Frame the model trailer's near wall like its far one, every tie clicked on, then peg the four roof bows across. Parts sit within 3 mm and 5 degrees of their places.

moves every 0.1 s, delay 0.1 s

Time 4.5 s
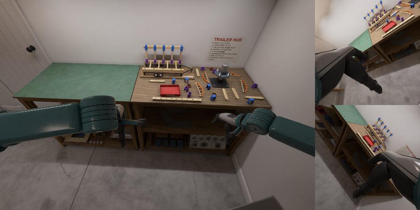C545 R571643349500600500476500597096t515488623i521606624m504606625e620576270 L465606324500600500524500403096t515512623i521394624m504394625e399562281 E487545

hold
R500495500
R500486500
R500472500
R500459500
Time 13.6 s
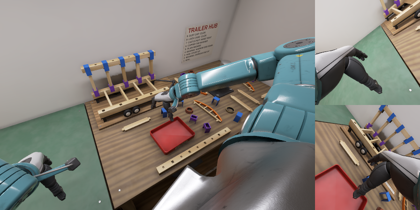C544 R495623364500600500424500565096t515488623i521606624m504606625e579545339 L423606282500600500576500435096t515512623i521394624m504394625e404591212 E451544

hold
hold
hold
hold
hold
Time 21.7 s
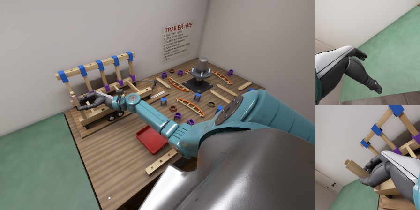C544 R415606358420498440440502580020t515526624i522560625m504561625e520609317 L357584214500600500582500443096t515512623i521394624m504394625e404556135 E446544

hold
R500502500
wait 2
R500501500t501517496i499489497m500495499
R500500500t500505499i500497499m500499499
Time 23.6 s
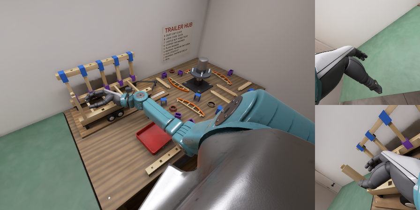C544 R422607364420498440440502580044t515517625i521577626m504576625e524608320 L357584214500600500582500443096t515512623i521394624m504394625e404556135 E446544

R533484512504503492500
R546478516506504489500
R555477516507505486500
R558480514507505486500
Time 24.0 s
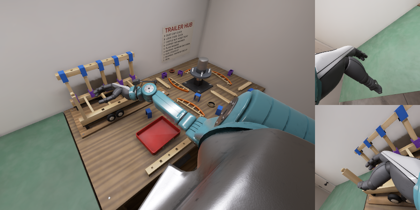C544 R435602369418511444444504583057t515511625i521583626m504583625e539605324 L357584214500600500582500443096t515512623i521394624m504394625e404556135 E446544

R560486510507505486500
R562491506507505486500
R563495503507505486500
R563500502507505486500
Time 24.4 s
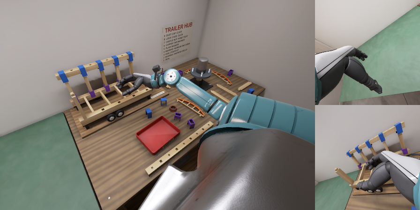C544 R461596374418534453452506588058t515511624i521583626m504583625e564594327 L357584214500600500582500443096t515512623i521394624m504394625e404556135 E446544

R562507498506504487500
R562512494506504487500
R562516492506504488500
R562518491506504488500
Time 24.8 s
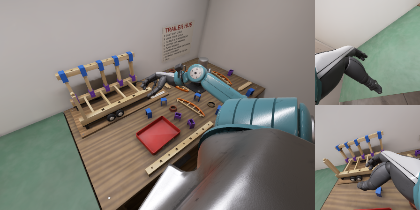C544 R487599373424554463460506591058t515511624i521583626m504583625e582588316 L357584214500600500582500443096t515512623i521394624m504394625e404556135 E446544

R562521490506504488500
R561523488506504488500
R559525486505504489500
R556528484505504490500
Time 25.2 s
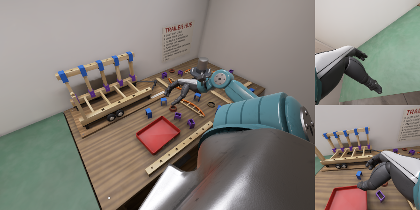C544 R516609369434571475467503594058t515511624i521583626m504583625e592587294 L357584214500600500582500443096t515512623i521394624m504394625e404556135 E446544

R553530483504504491500
R548530484504503491500
R536530488503502493500
R523529493502501495500
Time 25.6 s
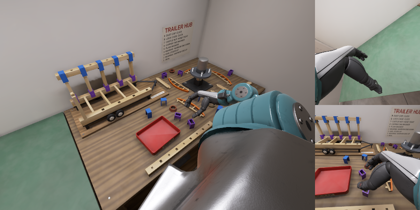C544 R536620363442579482472501596058t515511624i521583626m504583625e594587280 L357584214500600500582500443096t515512623i521394624m504394625e404556135 E446544

R511523497
R503515499
R500508500
hold
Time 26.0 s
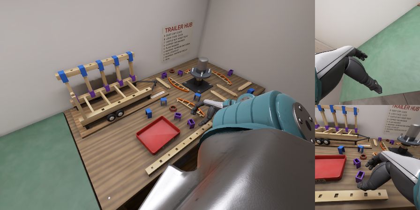C544 R543629361445582484473500596058t515511624i521583626m504583625e592589276 L357584214500600500582500443096t515512623i521394624m504394625e404556135 E446544

hold
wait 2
R497502501t500507500i500495500m500495500
R494506501
R491511501500499500500m500495500
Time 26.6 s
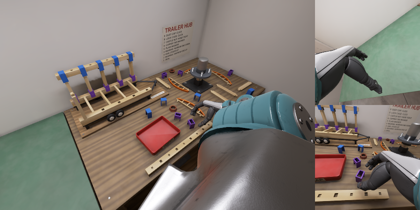C544 R542631362445582484473500596056t515512625i521583626m504582625e592590276 L357584214500600500582500443096t515512623i521394624m504394625e404556135 E446544

R490513500t500504500i500495500m500495500
R491512499500499500500t500504500i500495500m500495500
R493509498t500504500i500494500m500495500
Rt500504500i500494500m500495500
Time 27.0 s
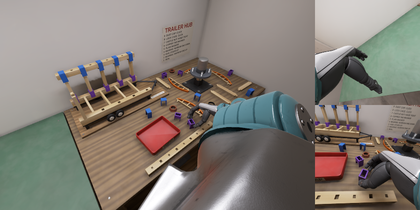C544 R538636361445582483471500596041t515519625i521575626m504574625e590593277 L357584214500600500582500443096t515512623i521394624m504394625e404556135 E446544

R499501500t500504500i500494500m500495500
Rt500504500i500494500m500495500
Rt500505500i500494500m500495500
Rt500505500i500494500m500495500
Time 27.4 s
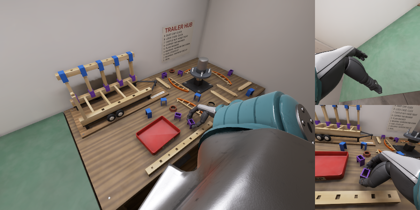C544 R537637361445582483471500596030t515523625i521568626m504568625e589593277 L357584214500600500582500443096t515512623i521394624m504394625e404556135 E446544

Rt500502499i500498499m501500500
Rt501509498i500494498m500498499
Rt501517495i500490496m500496498
Rt502521494i500487496m500494498
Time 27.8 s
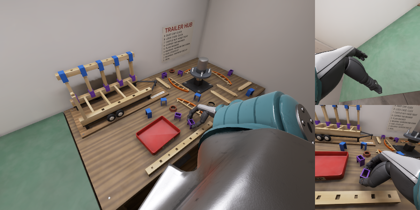C544 R537637361445582483471500596028t515524625i521566626m504567625e589593277 L357584214500600500582500443096t515512623i521394624m504394625e404556135 E446544

hold
Ri499487497m500494498
Ri499487496
R500499500i499486496m500493498
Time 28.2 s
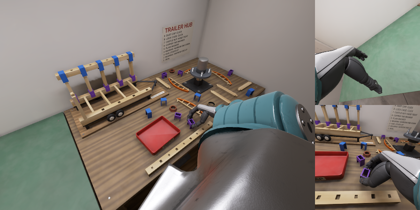C544 R537637361445582483471500596026t515526624i521566626m504567625e589593277 L357584214500600500582500443096t515512623i521394624m504394625e404556135 E446544

R500494500
R500487500
R496476500499499501500
R491468500498498503500
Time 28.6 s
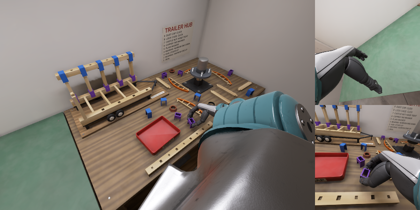C544 R537634361445582483471500596026t515525624i521566625m504567625e590592277 L357584214500600500582500443096t515512623i521394624m504394625e404556135 E446544

R477467500496495507500
R462471501493492511500
R451475501491490513500
R445477501490489514500
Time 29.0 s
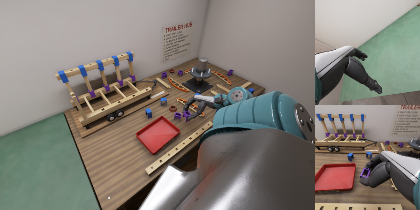C544 R528621361439575475465503594026t515525624i521566625m504567625e592590284 L356584214500600500582500443096t515512623i521394624m504394625e404556135 E446544

R443477501492488512500
R443477501494488509500
R442477500495488506500
R442476499497487504500
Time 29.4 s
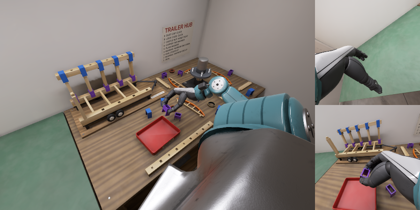C544 R504610360434560455448507585026t515525624i521566625m504567625e586592301 L357584214500600500582500443096t515512623i521394624m504394625e404556135 E446544

R442476499498488502500e479488551
R442476500499490502500e476483551
R441475500502492500500e473479549
R442475499504494497500
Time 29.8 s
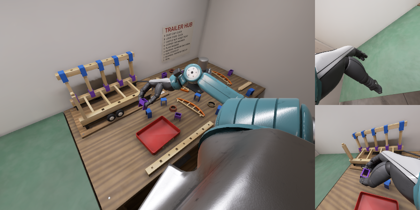C544 R479600359441556441434508574026t515525624i521566625m504567625e577587323 L357584214500600500582500443096t515512623i521394624m504394625e404556135 E446544

R447477498505496496500
R452479499506498496500
R454480499507499496500e458495525
R452479499507500496500e446509518
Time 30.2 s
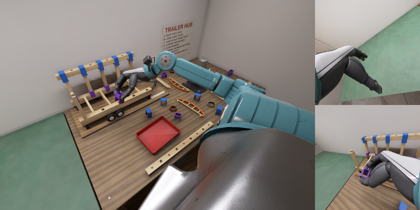C544 R457590358449563441429507570026t515525624i521566625m504567625e563576341 L357584214500600500582500443096t515512623i521394624m504394625e404556135 E446544

R448477498507500495500e438508515
R444475497508503495500
R443474496510506495500
R446477496511508495500
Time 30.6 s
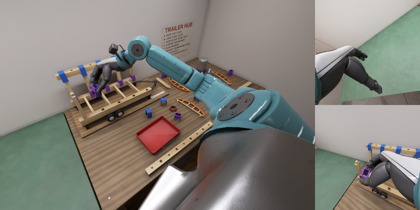C544 R435582358454572448430506571026t515525624i521566625m504567625e538578347 L357584214500600500582500443096t515512623i521394624m504394625e404556135 E446544

R452482497510509496500
R467494497507506497500
R482505498504503499500
R493510500502502500500
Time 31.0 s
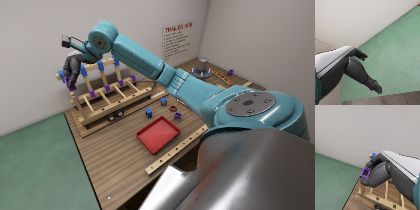C544 R415576357455582464438500578026t515525624i521566625m504567625e515574348 L357584214500600500582500443096t515512623i521394624m504394625e404556135 E446544

R498509501
R500505500
hold
hold
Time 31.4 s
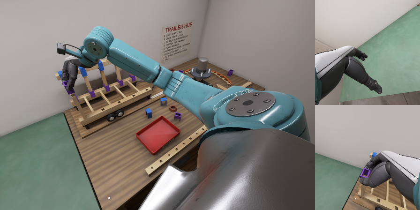C544 R414579357454582466439499579026t515525624i521566625m504567625e515575347 L357584214500600500582500443096t515512623i521394624m504394625e404556135 E446544

hold
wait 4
R500501500501501499500
R499502500502502498500
R499504499502501499500
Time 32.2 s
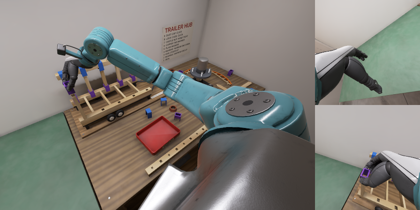C544 R414579357455583467440499580026t515525624i521566625m504567625e515575347 L357584214500600500582500443096t515512623i521394624m504394625e404556135 E446544

R500505499
R500506500
R500505500
R500505500
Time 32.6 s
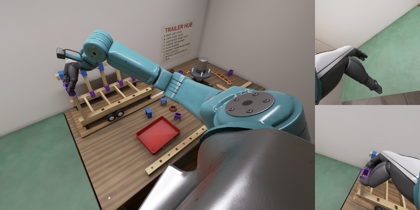C544 R414581357455583468440498580026t515525624i521566625m504567625e515576347 L356584214500600500582500443096t515512623i521394624m504394625e404556135 E446544

R500505500
R500506500
R500506500
R500505500
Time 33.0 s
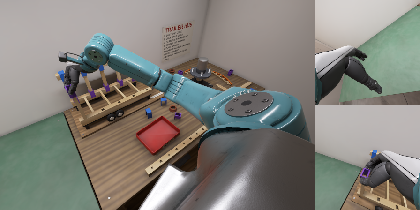C544 R414584356455583468440498580026t515525624i521566625m504567625e516577346 L357584214500600500582500443096t515512623i521394624m504394625e404556135 E446544

R500505500
hold
Rm501493497
hold
